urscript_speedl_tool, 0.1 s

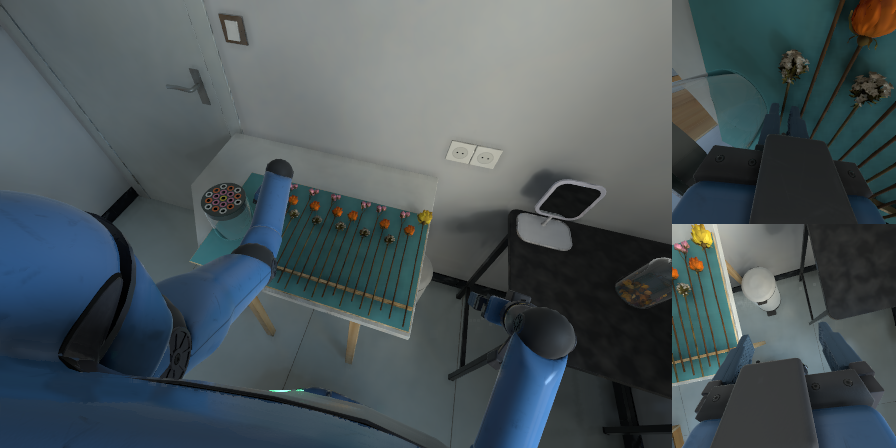R 364 654 242, 20 85 49, 93 0 -38, 94. L -236 790 600, -35 94 1, 89 34 -30, 15. Base. Head 22 54. Camera 833, 0 81 59, 100 0 0

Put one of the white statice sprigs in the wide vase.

speedl(in_tool([0.000, 0.000, 0.000, 0.00, 0.00, 0.00]), a=5) # right
rq_move(0) # right
speedl(in_tool([0.001, -0.001, 0.060, 0.00, 0.00, 0.00]), a=5) # left
rq_move(213) # left
set_base([0.000, 0.000, 0.00])
set_head([0.00, 0.00])
